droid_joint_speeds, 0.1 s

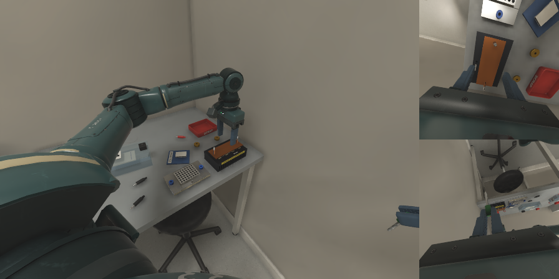R joints 113 70 -105 123 118 -49 -25, 409 -147 190, 21 67 -71, -95 32 2, 10. L joints 85 47 -78 84 86 -98 18, 527 280 107, 0 0 -100, 32 95 0, 62. Torso joints 313. Base. Head 36 37. Camera 100 51 455, 65 47 -60, 58 -81 0

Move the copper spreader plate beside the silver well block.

[0.00, 0.00, 0.00, 0.00, 0.00, 0.00, 0.00, 1.00, -0.01, -0.01, 0.00, -0.01, -0.01, 0.01, 0.00, 0.43, 0.000, 0.000, 0.000, 0.00, 0.00, 0.00]
